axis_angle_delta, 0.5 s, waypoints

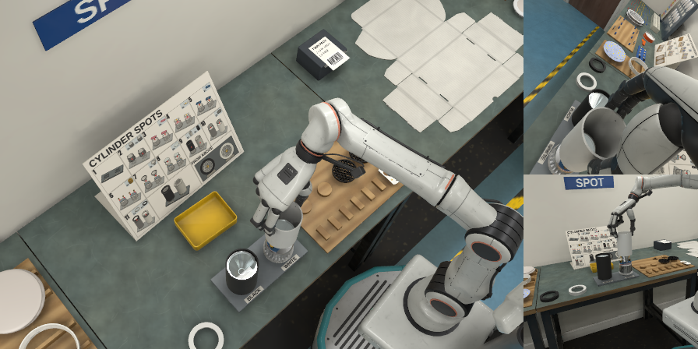R 493 193 253, -3 2 -100, 15 99 2, 76, tips 21 15 176, 34 115 178, 9 111 178, -14 61 79, -31 60 72. Base. Camera 214 678 1566, 26 -36 -89, -76 -65 4

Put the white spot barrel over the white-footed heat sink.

position: -0.1 0.4 -5.7; rotation: 0.01 0.00 1.00 23.9; gripper: 6.2; thumb: 0.1 2.5 -0.3; index: -0.1 -0.8 -0.1; middle: 0.0 -1.5 -0.4; ring: 0.0 0.0 0.0; little: 0.1 0.0 0.1
base: 0.0 0.0 0.0
